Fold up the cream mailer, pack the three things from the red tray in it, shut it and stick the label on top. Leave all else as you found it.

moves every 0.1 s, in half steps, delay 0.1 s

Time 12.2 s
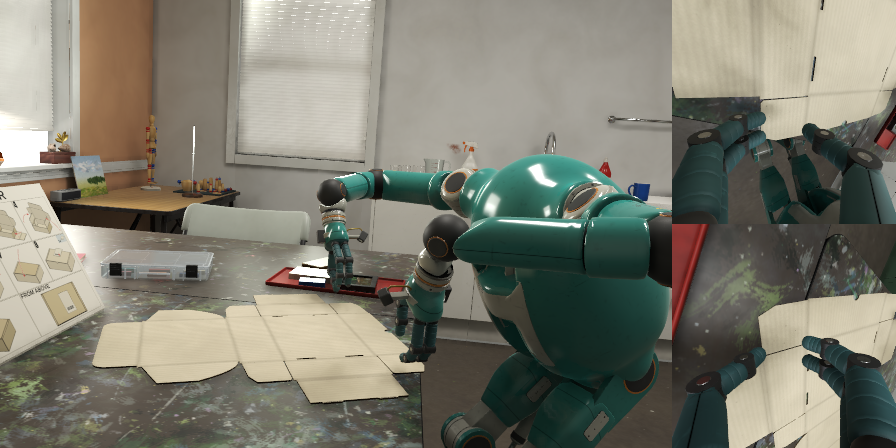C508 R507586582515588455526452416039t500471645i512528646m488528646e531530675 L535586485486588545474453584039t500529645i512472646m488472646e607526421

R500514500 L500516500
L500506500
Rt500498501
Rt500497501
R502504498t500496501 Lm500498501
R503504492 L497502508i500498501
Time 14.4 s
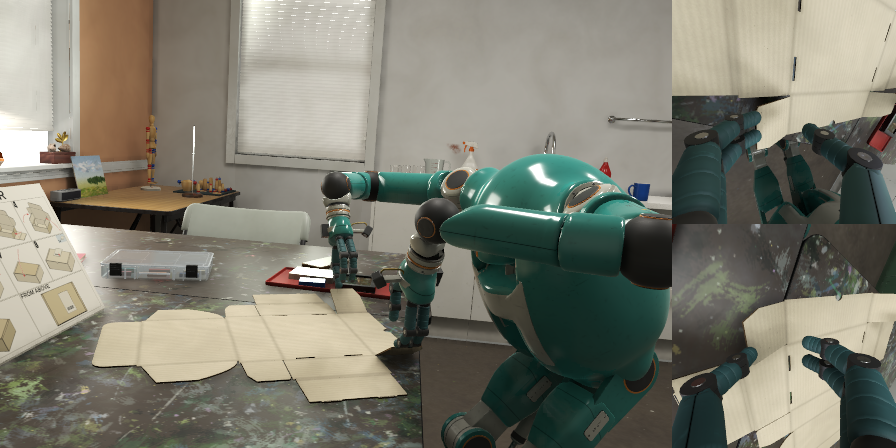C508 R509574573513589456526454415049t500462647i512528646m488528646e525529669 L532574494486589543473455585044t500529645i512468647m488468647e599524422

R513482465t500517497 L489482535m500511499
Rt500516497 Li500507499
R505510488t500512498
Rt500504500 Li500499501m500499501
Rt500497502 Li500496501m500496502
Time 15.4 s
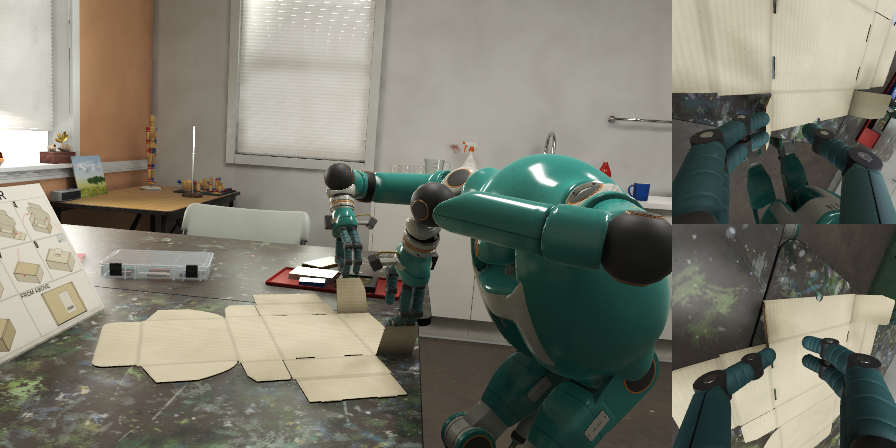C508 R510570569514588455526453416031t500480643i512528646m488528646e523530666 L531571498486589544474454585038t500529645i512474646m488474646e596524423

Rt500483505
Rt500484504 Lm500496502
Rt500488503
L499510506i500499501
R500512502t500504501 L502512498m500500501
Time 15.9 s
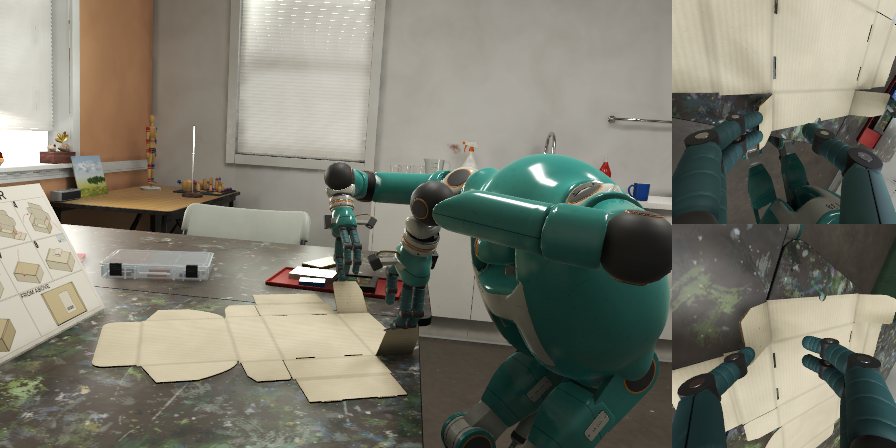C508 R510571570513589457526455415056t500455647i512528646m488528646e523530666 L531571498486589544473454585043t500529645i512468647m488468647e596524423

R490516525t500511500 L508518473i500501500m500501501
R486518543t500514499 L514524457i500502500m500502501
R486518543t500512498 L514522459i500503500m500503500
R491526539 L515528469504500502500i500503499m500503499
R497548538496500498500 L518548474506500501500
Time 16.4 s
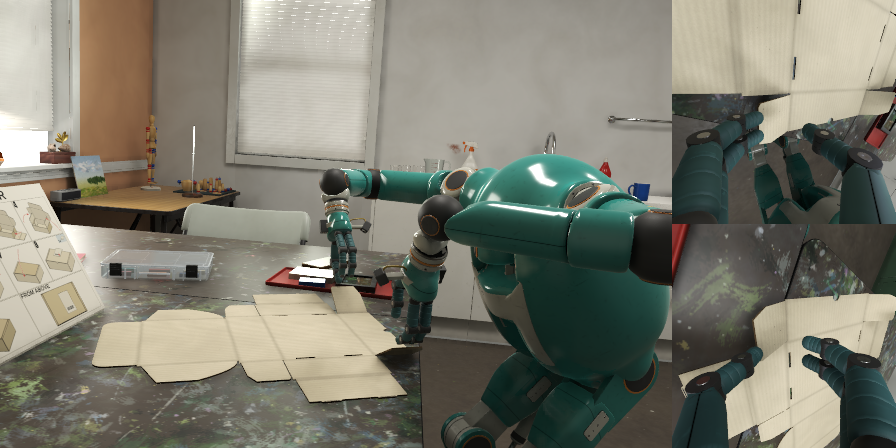C508 R507576578514588455526453416041t500470646i512528646m488528646e529528673 L534577489486588546474452584041t500529645i512470647m488470648e605523421

R501556534494500499500 L518556480
R504540520496500498500 L510538495502500502500
R506520497e500502500 L499518512
R509512471 L491510529
R514504455 L486502543
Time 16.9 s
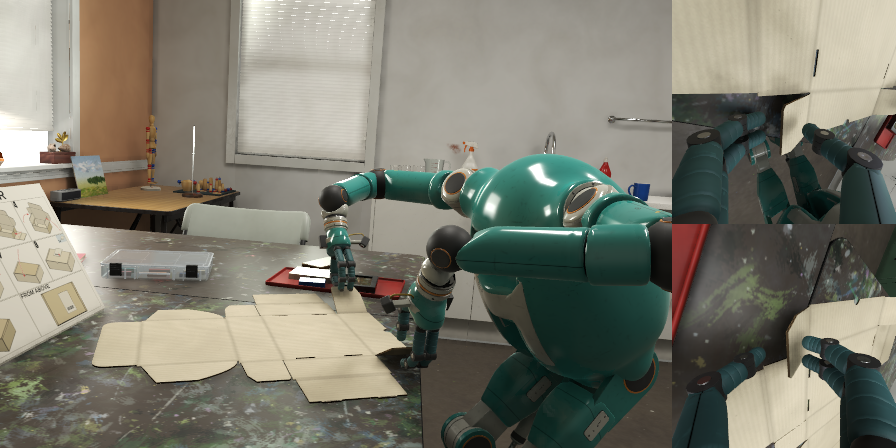C508 R509585580515586452525450417040t500471646i512528646m488528646e532529675 L536585490485587548475450583040t500529645i512472646m488472647e606526421

R516488450 L484484548
R516470450 L484468550502500500500
R517464448498500500500 L485462554
R517466444496500498500 L483468556504500500500e451502514
R517476446492500497500 L483478554508500501500i500501500e459506514
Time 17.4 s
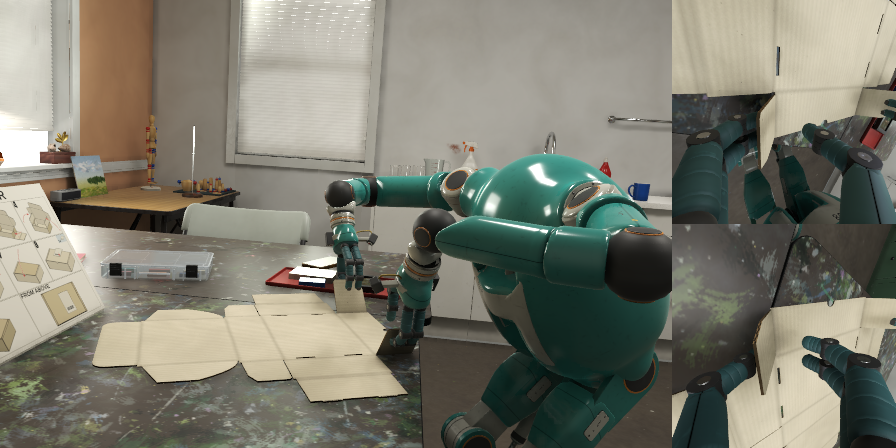C508 R513579566516586451525449418040t500470646i512528646m488528646e524534667 L531578504485586549474449582040t500529645i512471646m488471647e595529424

R518490450490500497500 L484492550510500503500
R518502450488500497500t500501499 L484504548512500505500m500501499
R516514452488500497500t500502499 L486516545512500505500
R512526459488500497500 L487528539510500503500m500502499
R511536467492500497500 L491534531508500501500
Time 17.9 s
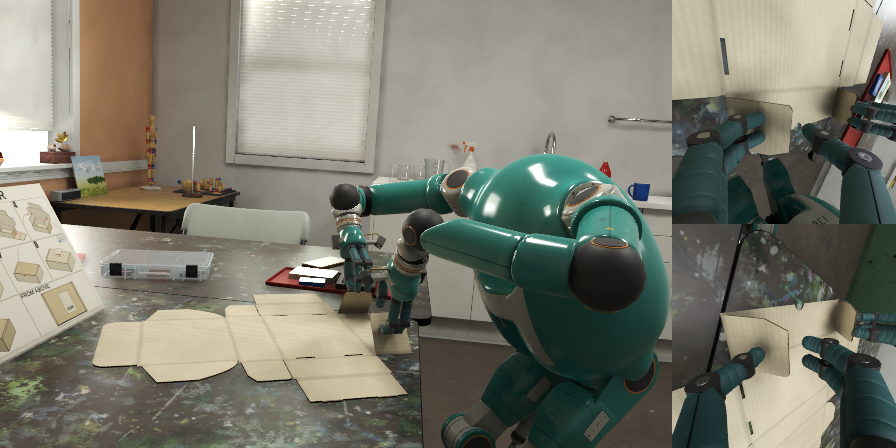C508 R517580554518580443524440423040t500470645i512528646m488528646e520542660 L527580516482580557476440577040t500529645i512471646m488472646e588536427

R508538477e497522488 L494538523506500501500
R505532486498500498500t500501500 L497532514i500501500m500500501
R501518494498500500500 L499518506
hold
Rt500498501
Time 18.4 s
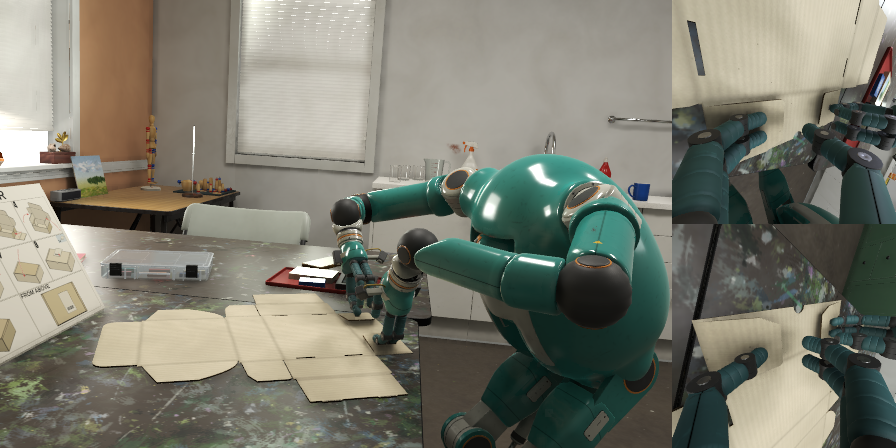C508 R518586550518579441523438425037t500474644i512528646m488528646e520546658 L526586519482579559477438575038t500529645i512473646m488474646e586541429

Rt500497501 Li500499501m500498500
R498496504502500500500 L500494498498500500500
R495474512506500501500t500496502 L503472490494500499500m500497500
R488456523510500503500 L506454477488500497500i500498501
R483456532514500505500t500497501 L505456465486500495500m500500501
R471468537516500505500 L496468454485500493500m500501500
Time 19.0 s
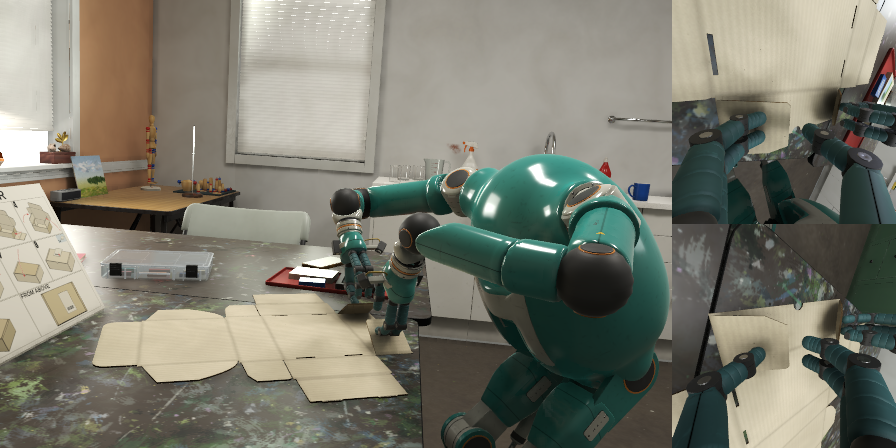C508 R516579555517583447524444421040t500470646i512528646m488528646e519540659 L527579515483583553475445580040t500529645i512472647m488471646e586534428

R447478539516500505500t500500499 L478480436483500493500i500500499m500501500
R419486539512500505500t500501499 L457488422486500495500
R393494538508500503500 L436494407
R384502547t500501500 L434500393498500500500
R394508570 L457508379e527488488
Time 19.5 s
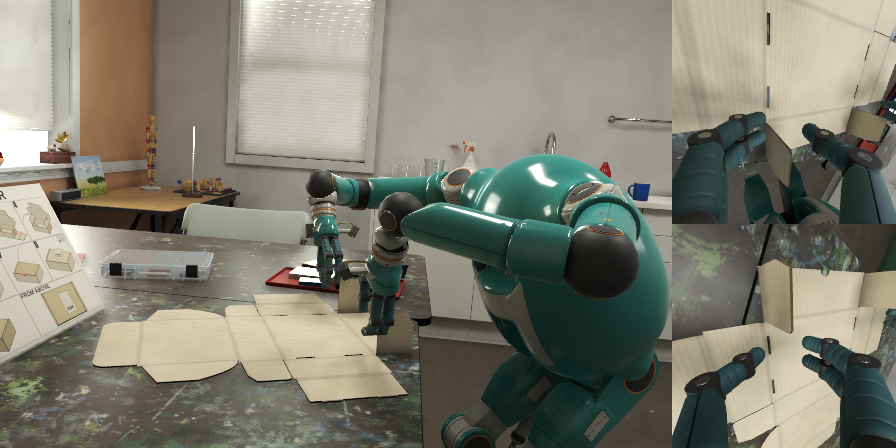C508 R494576566515588455526453416040t500470645i512528646m488528646e518535658 L515576493486588545473453584040t500529645i512472646m488472647e587530427

R412514592 L484516371
R423520605 L500518369
R434528598 L505526381
R453538577e514500517 L506538409
R472546549e509506509 L505546443498500500500
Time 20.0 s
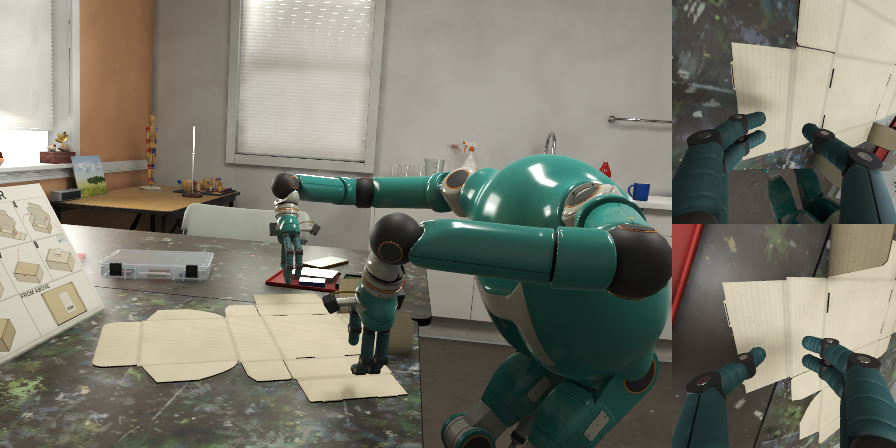C508 R475582590515588454526452416040t500471645i512528646m488528646e523534665 L514582461486588546474452584040t500529645i512472646m488472647e596529423

R488546525e504512504 L503546472
R497538508e502514500 L503538492
R500520502 L502520500
hold
Rt500497501
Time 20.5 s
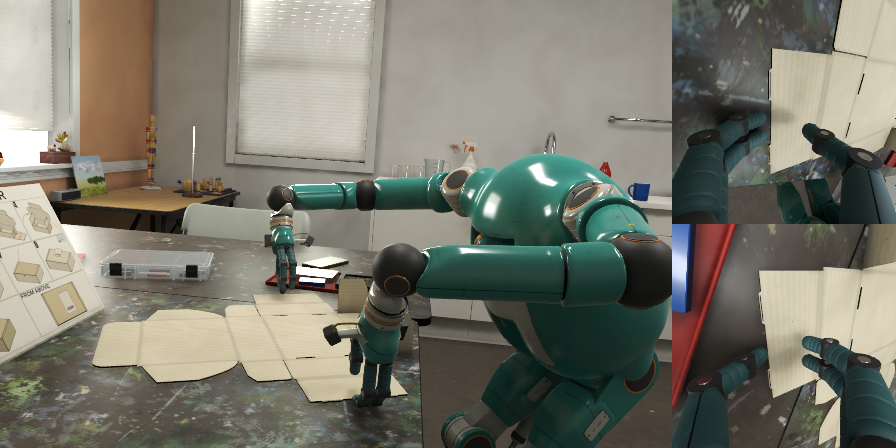C508 R473589594514588455526453416036t500474644i512528646m488528646e524536666 L515589457486588545474453584038t500529645i512473646m488474646e597532423

Rt500496501 Lm500498501
R503506494t500495501 L498504504i500498501
R507504487 L495504510m500497501
R511504483t500494502 L494504519
R513504483 L492504521i500498501m500497501
R513504483t500495502 L494504519i500497501
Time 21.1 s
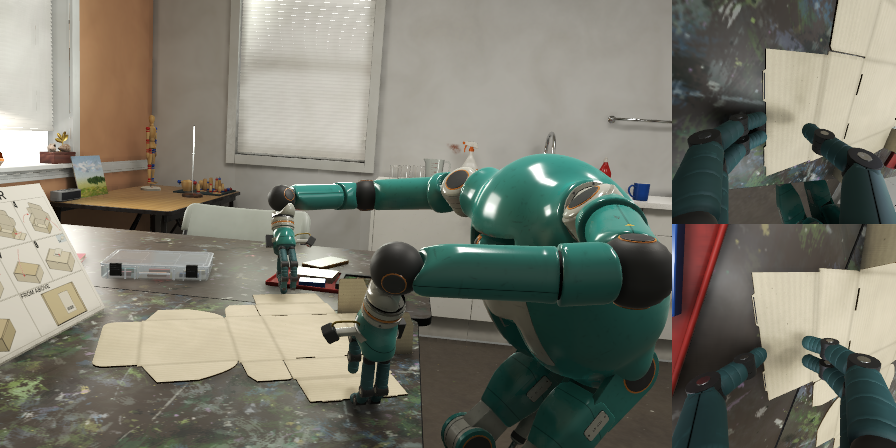C508 R474588592514588455526453416039t500471645i512528646m488528646e524536666 L514589460486588544474453584039t500529645i512473646m488473646e596532424

L497504512m500497501
Rt500497501
Rt500499501 Li500500501
Lm500500501
R505506493t500500501 L499504508i500501501
R505496491 L497494510m500501501
R507482487t500501500 L497480512i500502500
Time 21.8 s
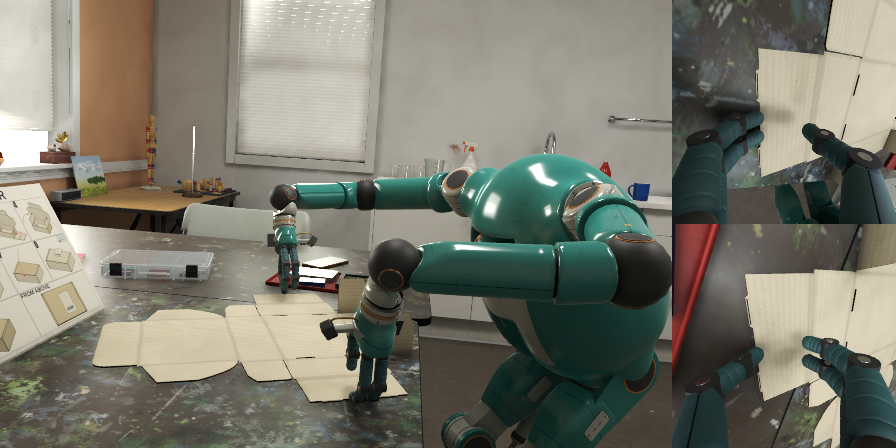C508 R475588591513589456526454415042t500468646i512528646m488528646e523536666 L514588461486589544473454585042t500529645i512469647m488469647e595532424

R507468485 L495466516m500503500
R508454479t500505499 L492454523i500505499m500505499
R511448467t500508499 L489448533i500507499m500507499
R512450457t500512498 L486448543i500509498m500509498
R515458448t500515498 L485458554i500511498m500511498
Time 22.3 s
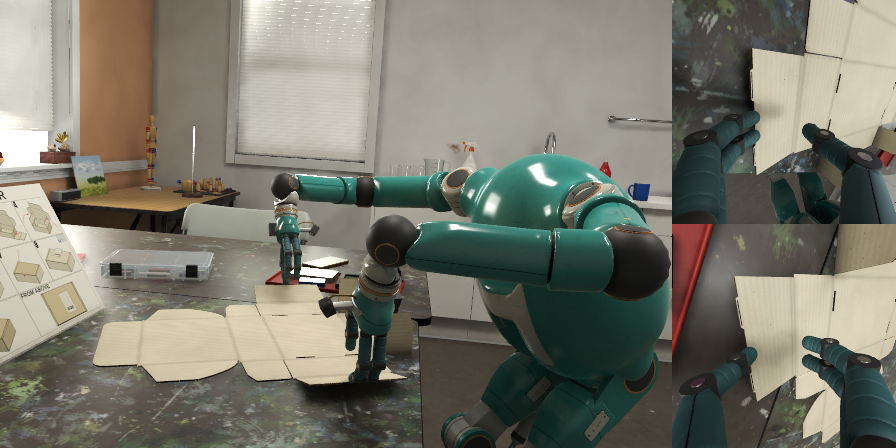C508 R476577587514589456526454415051t500460647i512528646m488528646e521532664 L512578465487589543473455585047t500529645i512465648m488465648e593528425

R517472448t500518497 L485472554i500513498m500513498
R513492461t500520497 L487492539i500513498m500513498
Rt500519497 Lm500510499
R505514486t500512499 Li500504500
Rt500503501 Li500499501m500500501
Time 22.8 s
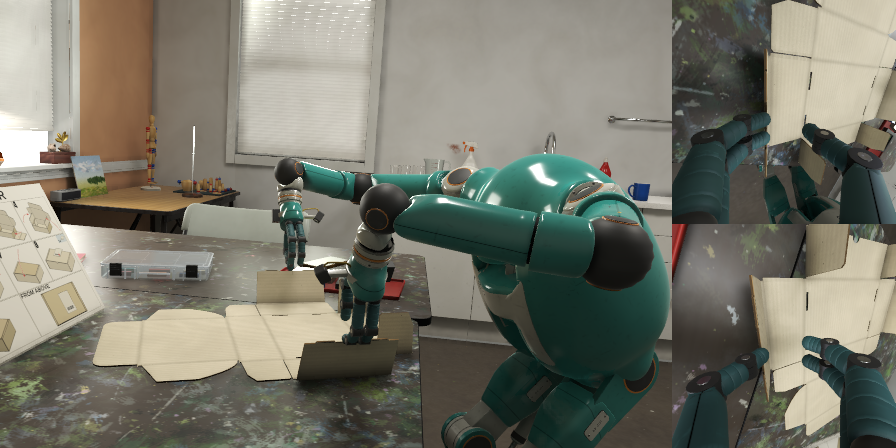C508 R478571581513589456526454415029t500481642i512528646m488528646e519532661 L510571472486589544473454585032t500529645i512480644m488480644e589527426

Rt500496503 Li500496502m500496502
Rt500491504 Li500493503m500494503
Rt500488504 Li500492503m500492503
Rt500486504 Li500490503m500491503
Rt500484504 L498512504i500490502m500490503
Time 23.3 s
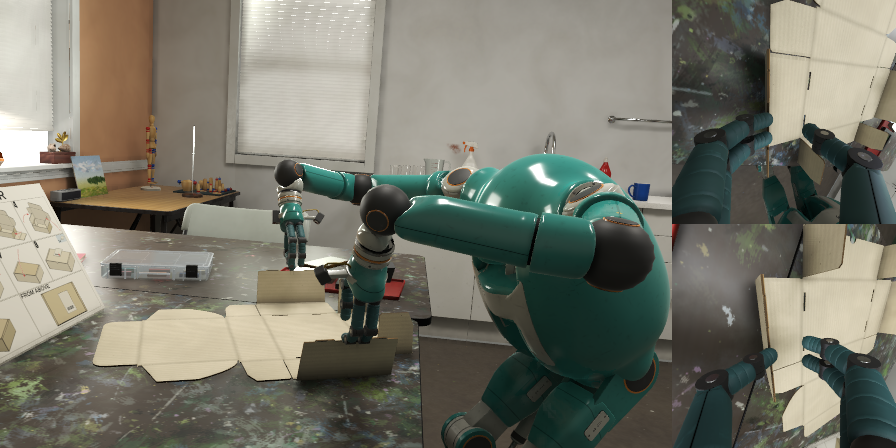C508 R479571580514588455526453416028t500483642i512528646m488528646e519532661 L510571472486589544474454585033t500529645i512479645m488478645e590527426

Rt500484504 Li500490502m500491503
Rt500484504 Li500491502m500492502
Rt500485504 Li500492502m500493502
R501516494 Lm500495502
Rt500491503
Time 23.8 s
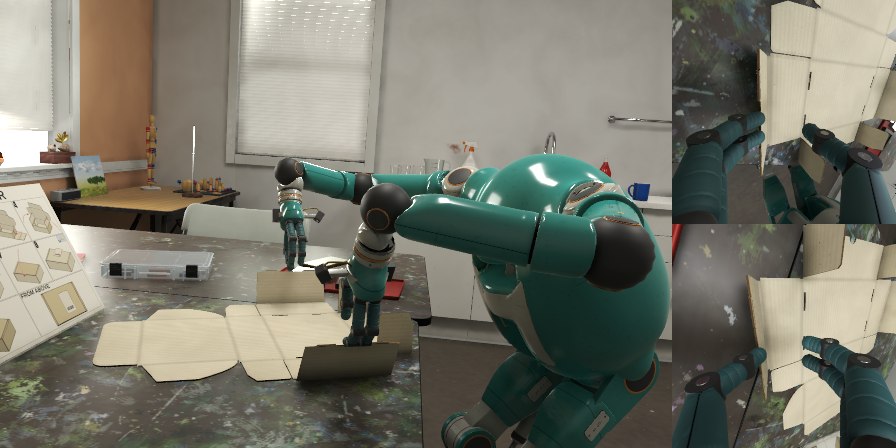C508 R478570581513589456526454415043t500468645i512528646m488528646e519531661 L510571472486589544474454585042t500529645i512470647m488470646e590527426

R497520506t500496502 L501516492
R490522527t500503501e512498517 L507520469i500499501m500500502
R479518534t500508500 L502520458i500501500m500502501
R469512531t500509499 L492512457i500504500m500504500
R465508511t500508498 L477508470i500505499m500504499
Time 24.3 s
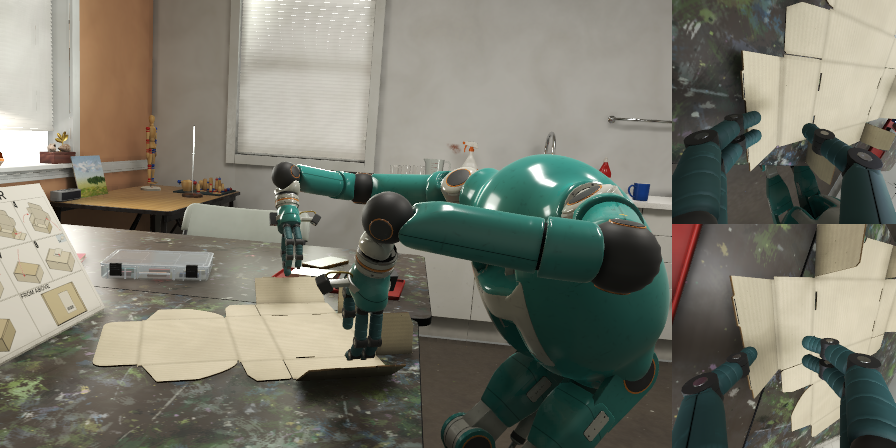C508 R475573586514588455526453416047t500464648i512528646m488528646e521531663 L511574465486588545474453584044t500529645i512467648m488468648e592528425

R463510487 L463510489
R454510462 L440512505
R443512445t500502499 L421514511m500502499
R438520435 L413520516m500501499
R442530435502500502500 L415530520
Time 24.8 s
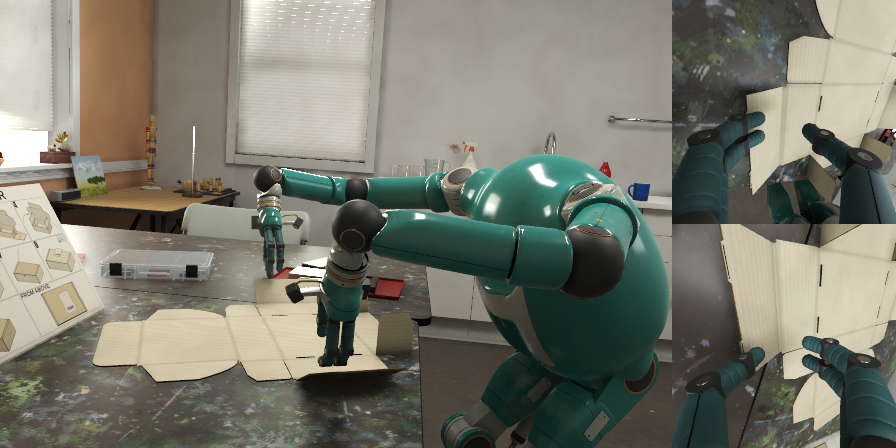C508 R463576579515588454526452416040t500471646i512528646m488528646e512536647 L496577464487588545474453584040t500529645i512472647m488472647e576532433

R452540440 L428542523
R461548445 L438550522
R475546462 L459546516
R490534483 L483534508
R500520498 L496518502
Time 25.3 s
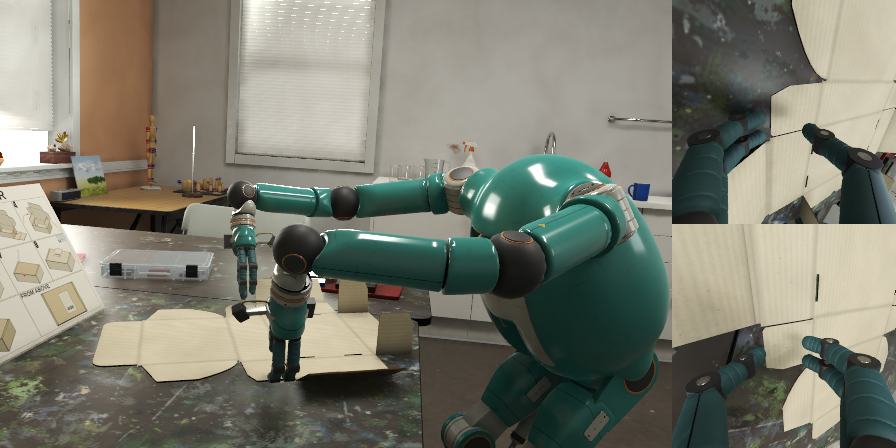C508 R452588566515588455526453416039t500471645i512528646m488528646e507540631 L480588469487588545474453584040t500529645i512472647m488472647e563537445

hold
L500506502
hold
Rt500498501 L500506500500500500500
R501504494 L501506506m500499501
R503504488 L497504514i500498500m500498501
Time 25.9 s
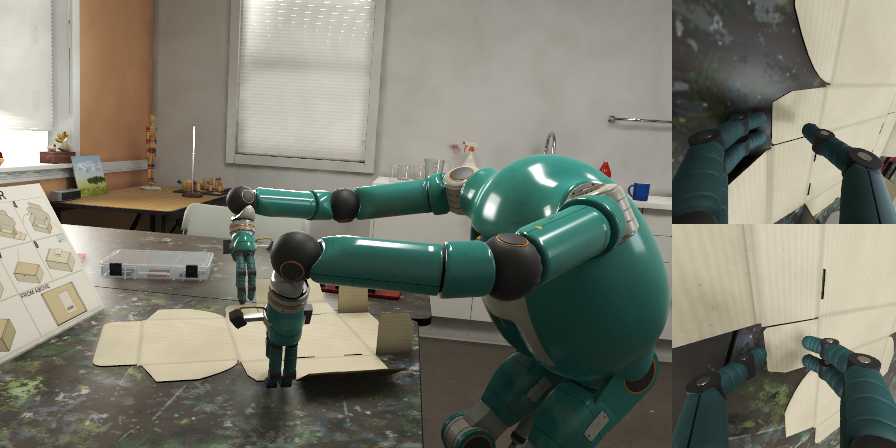C508 R452589566514588455526453416038t500472645i512528646m488528646e507541631 L480589469486588545474453584038t500529645i512473646m488473646e563538445

R507504483t500497501e498496496 L496504520
R507506483 L496504522i500497501
R505506488 L498504518
R505506490t500498501 Lm500499501
hold
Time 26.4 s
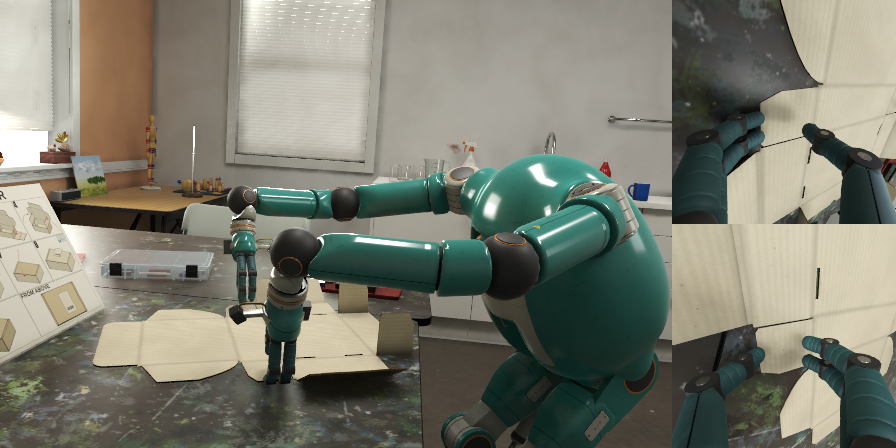C508 R453588563514589456526454415041t500469645i512528646m488528646e507540630 L479588472486589544473454585042t500529645i512470647m488470647e562537445

Li500501500
Rt500501501 Li500502500m500502501
R503500494 L499500510
R503488492t500502501 L499488512i500503500m500503500
R505474488t500503500 L497474514m500504500
R507460485 L495460516i500505499
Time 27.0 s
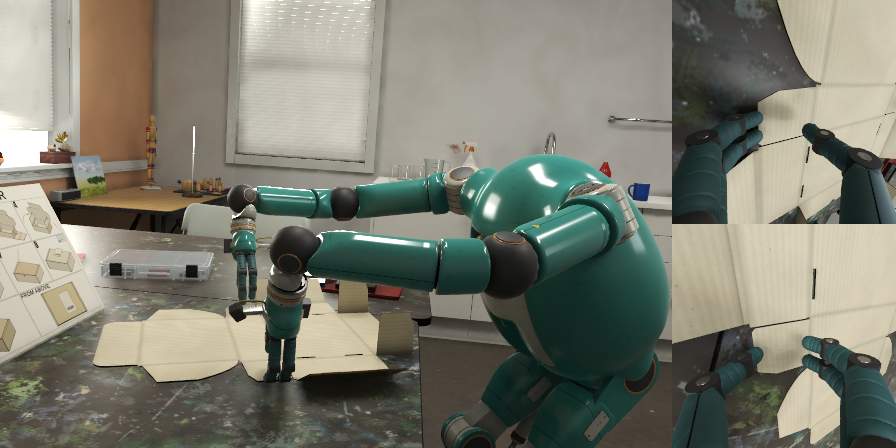C508 R453587562514589456526454415044t500466647i512528646m488528646e506539630 L479587473487589544473454585043t500529645i512469647m488468648e562536445

R510450475t500507498 L494450525m500506499
R511448467t500509498 L491446535i500507499m500508499
R514452457t500512498 L488452545i500508499m500509499
R516460450t500514498 L484462550i500509499m500510499
R514478459t500515498 L488480541i500510498m500511498
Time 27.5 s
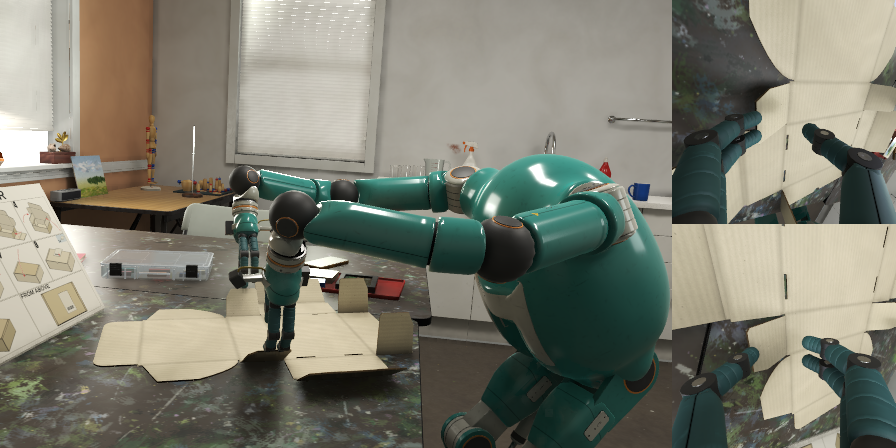C508 R455574557514589457526455415046t500464646i512528646m488528646e505533626 L477573479486589543473454585043t500529645i512469647m488468647e559530448

Rt500514498 Li500508499m500509499
L497510510
Rt500501500 Li500499501m500501501
Rt500496502 Li500496501m500498501
Rt500493503 Li500494502m500496502
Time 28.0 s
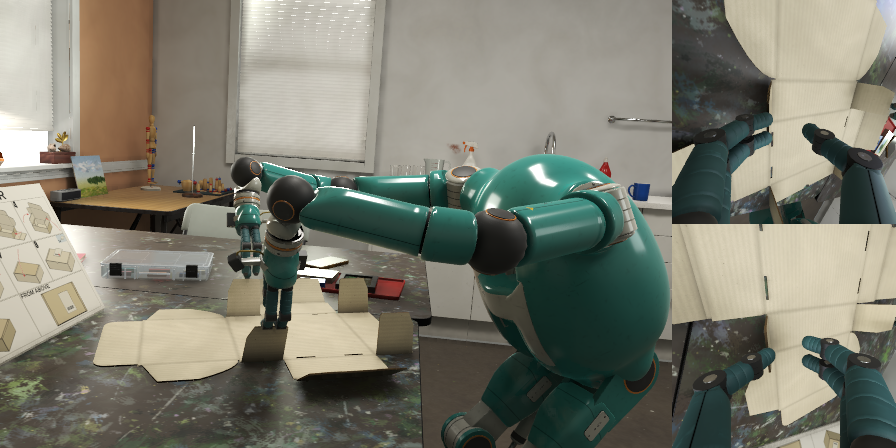C508 R456571553514589456526454415028t500482642i512528646m488528646e505533625 L476571483486589544474454585032t500529645i512480645m488480645e558529449

R500512500t500490503 L500512500i500492502m500494502
R494516521t500488504 L508516479i500491502m500493502
R486524541t500487504 L516522458i500491502m500493502
R484528544498500498500t500489503 L516526456i500493502m500495502
R487526539t500495501 L513526463i500498500
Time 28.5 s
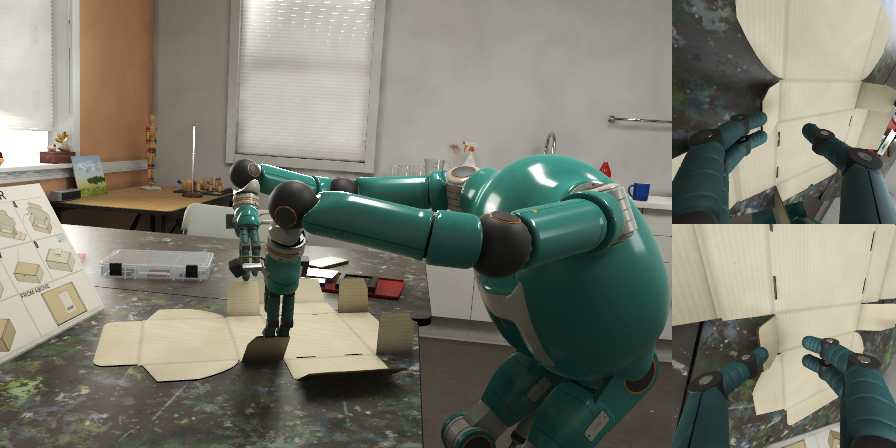C508 R454574559515588456526453416040t500470646i512528646m488528646e505534629 L478574477486588545474453584040t500529645i512471647m488472647e561531445

R489542539496500498500t500501499 L511542467504500502500i500501500m500500499
R489558537494500499500t500503499e508522521 L509560471506500501500i500502499m500501499
R494548521496500498500t500503499 L505548488
R500524500 L499522506502500502500
R508512475 L492510525
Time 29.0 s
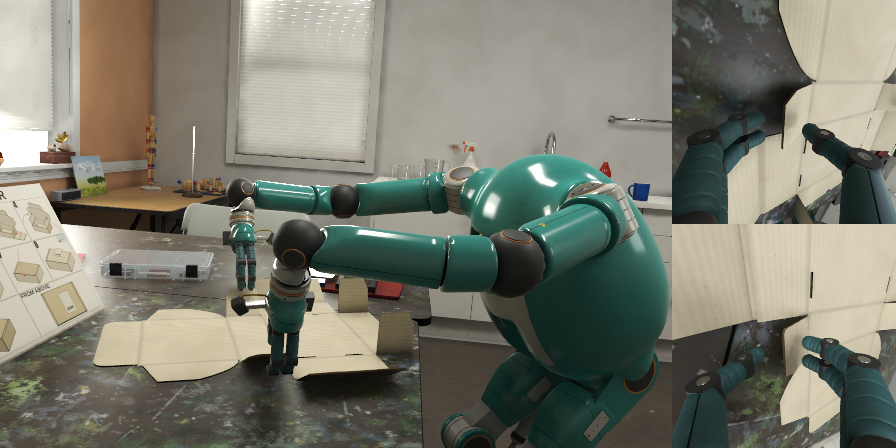C508 R452585566516586452526450417041t500470646i512528646m488528646e507539632 L480585471486587548474450583040t500529645i512471647m488472647e563537444

R512506459 L487506539
R516490450 L484490548
R516472450 L485472552
R517464448498500500500 L485462554502500500500
R519466444496500498500 L483466556504500500500
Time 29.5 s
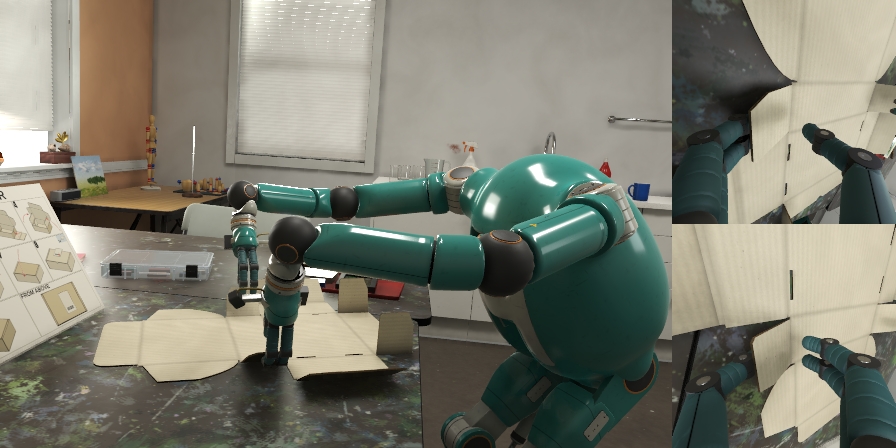C508 R455582555515587452526450417040t500470646i512528646m488528646e506538627 L477582482485587548474450583040t500529645i512471646m488471647e559535448

R517474444494500499500t500501500 L481476554506500501500i500501500m500501500
R517486448490500497500 L483488552508500503500
R518500450488500497500 L484502550512500505500
R516514454488500495500 L486512547514500505500
R514526459488500497500t500503499 L488526541512500503500m500502500
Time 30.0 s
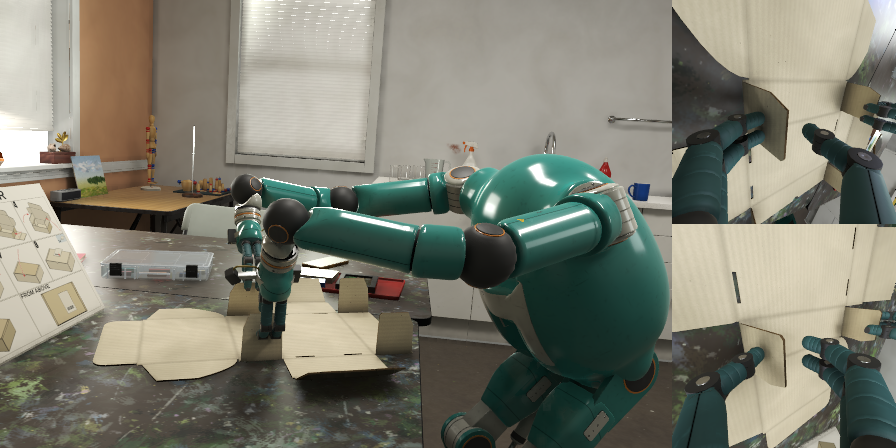C508 R460578541517582446524443421041t500469646i512528646m488528646e505540621 L472578496483582554475443579041t500529645i512471647m488471647e555537453

R511534465490500497500e503520488 L489534533508500503500
R508536475 L492538525e497518510
R505534484 L495534514m500502500e497512508
R501522492 L499520506e500508504
R500510498 L500510502e502504500
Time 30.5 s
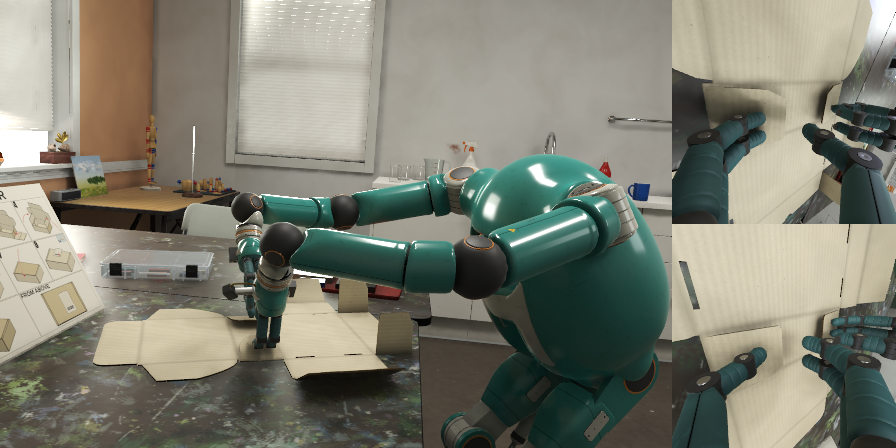C508 R462586533519579441523438425037t500474644i512528646m488528646e506544618 L470586503482579558477439576038t500529645i512473646m488474646e554541456

Rt500498501 Lm500499500
R500506500t500497502 Lm500498500
R500502502t500501502i500497501m500497501 L500502500t500504500i500493501m500493500
R497480512506500501500t500502501i500496500m500496500 L501480492496500498500t500512501i500483501m500482501
R492456525512502503500i500495500m500495500 L506458481490500495500t500520500i500471500m500471500
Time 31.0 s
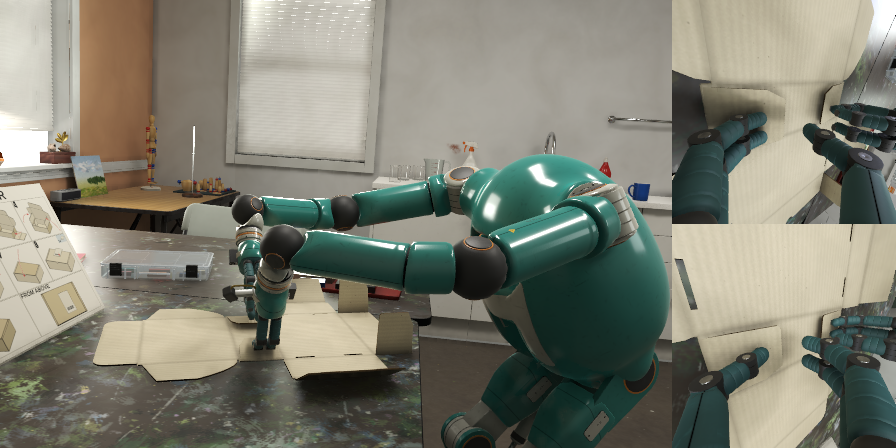C508 R462585535518580443524440424033t500475645i512526647m488526647e506544618 L470585503482580557476440576047t500533645i512469647m488469646e554540456

R485452535521502508500t500502500i500498500m500498500 L513452471484500495500t500525500i500462497m500470499
R483468538529502511500t500506498i500496499m500496499 L521466464477502492500t500526500i500472499m500472498
R483486530535502515500t500511497i500493498m500493498 L535482461469500489500t500521500m500480499
R480498524542502518500t500509497 L550490471463500487500m500490500
R480504522544502520500t500496502i500501501m500501501 L569500506463500487500t500506500
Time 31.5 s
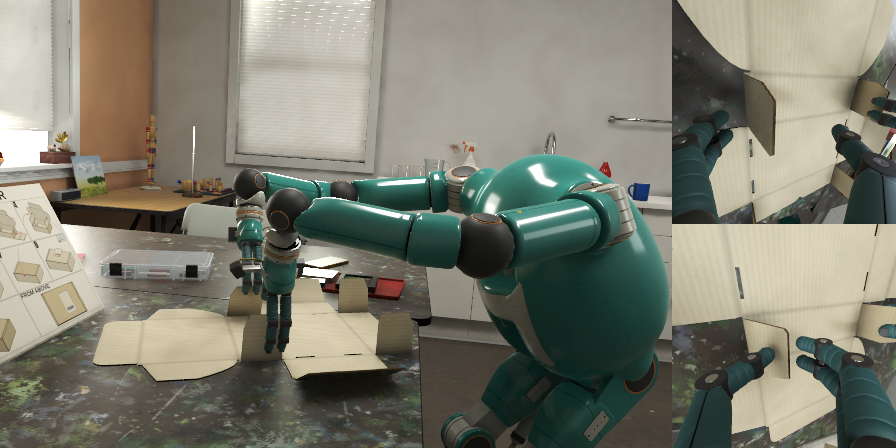C508 R458578543508594467527466410016t500485643i512519645m488519645e504533616 L478577494489593536473462588118t500567646i512432646m488431646e556530451

R480502520544502520500 L578504545465502489500t500503500m500501501
R482502520542502518500 L571516580469502489500t500501500
R483502518538500517500 L555526601473500490500
R489504511523500512500 L544534613475500490500
R496502502 L538534609477500492500
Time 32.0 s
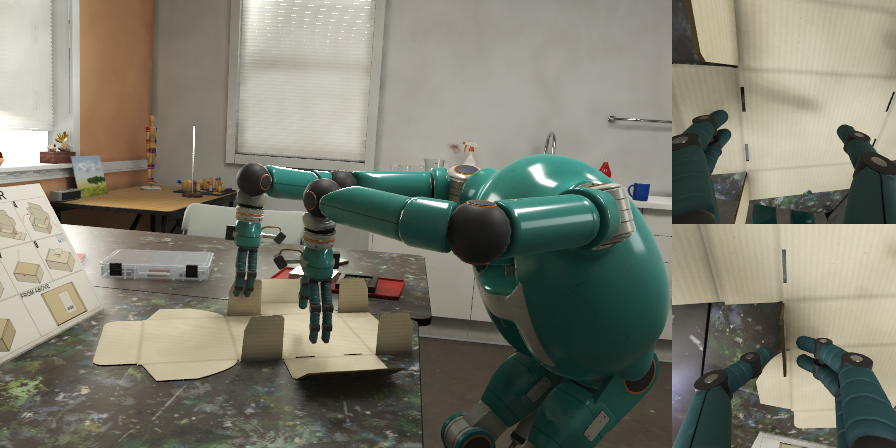C508 R453579549493600500529503404027t500478646i512522647m488522647e503527607 L495582514497600509471491595120t500569646i512431646m488432647e551527458

L527534582484500495500
L518536549492500497500
L508536519498500498500
L503538506
L500532500
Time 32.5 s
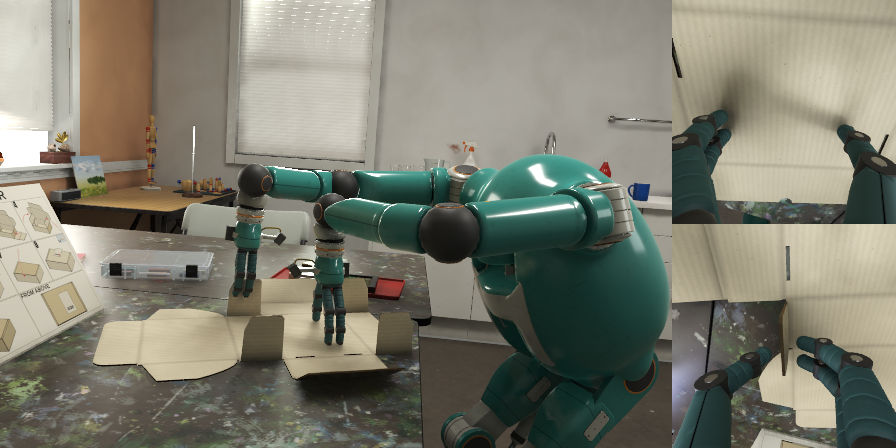C508 R453579549492600501529503404027t500478646i512522647m488522647e503527607 L499591526500600500470500596121t500569646i512431646m488431646e546531467

L500530498i500501501
L502532498
Lt500501499m500503501
Li500503501
Lm500504501
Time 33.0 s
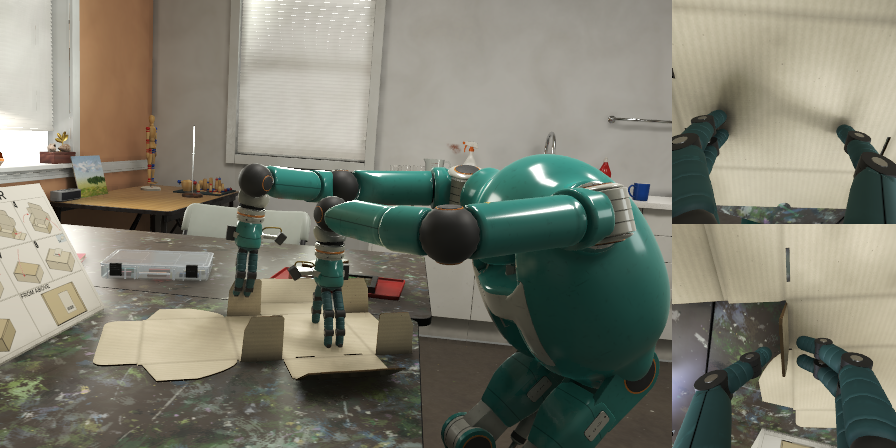C508 R453579549492600501529503404027t500478646i512522647m488522647e503527607 L499591526499600500470500596122t500569645i512430646m488430646e546531468

Lt500501500i500504502m500505502
L502530496i500505502
R496502498 Lm500506502
Li500505502m500506502
R496504498
Li500506502m500506502
Lt500500501m500507503
hold
Rt500506500i500495500m500495500 Li500506502
Li500506502m500507502
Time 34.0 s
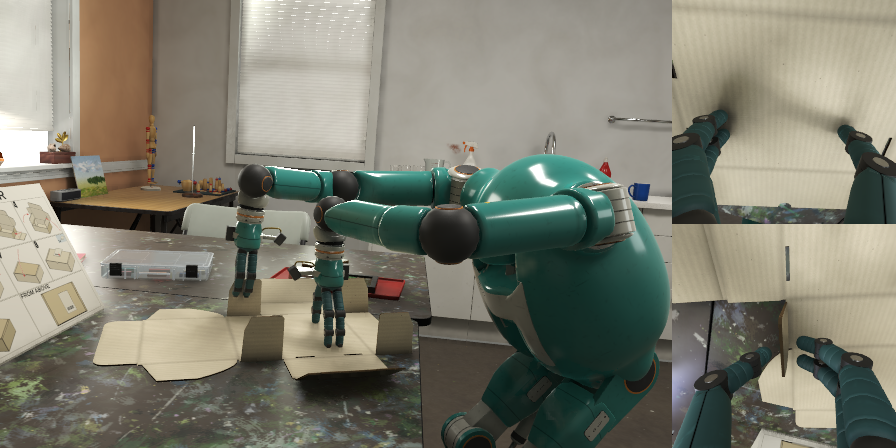C508 R453579549492600501529503404025t500478646i512521647m488521647e503527606 L499591526500600499470501596121t500570645i512431646m488431646e546531468

Rt500506500i500495500m500495500 Li500506502m500508502
Rt500506500i500495500m500495500
Rt500506500i500495500m500495500 Li500507502
Rt500506500i500495500m500495500
Rt500506500i500495500m500495500
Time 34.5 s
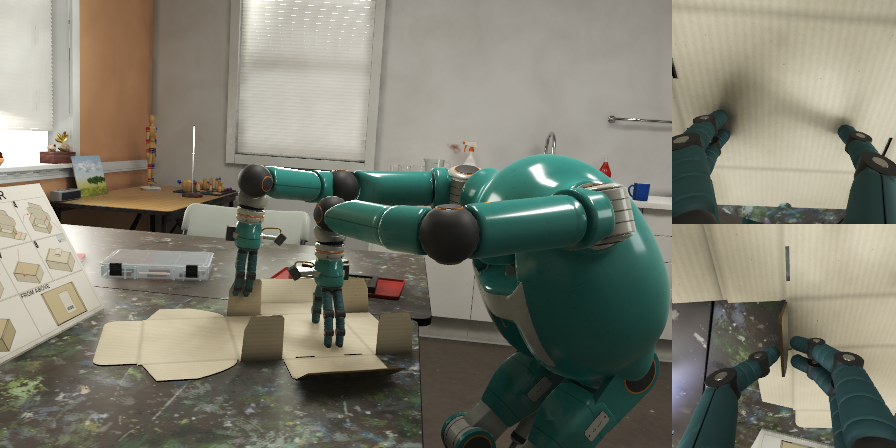C508 R453579549492600501529503404008t500488646i512513647m488513647e503527606 L499591526500600499470501596121t500570645i512431646m488431646e546531468

Rt500506500i500495500m500495500 Lt500499501m500508503
Rt500505500i500495500m500495500
Rt500501500i500494500m500494500 Lm500509503
Rt500505498i500497499m500497499 Li500507502
Rt500511494i500493496m500493496 Lt500498500
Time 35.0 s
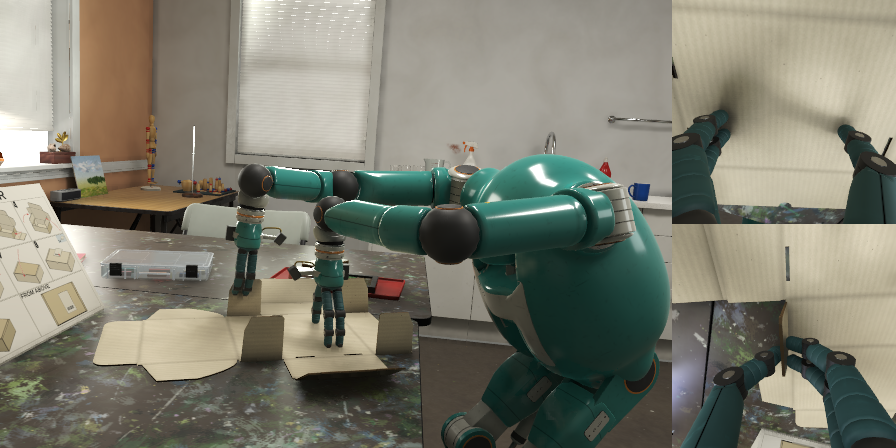C508 R453579549492600501529503404000t500491647i512509648m488508648e503527606 L499591526500600499470501596121t500570646i512432646m488431647e546531468

Rt500517490i500490494m500490494
Rt500517491i500488494m500489494
R504496500m500488495
R516488501498500502500e498488522 Lm500510502
R528482503496500504500 Li500508502
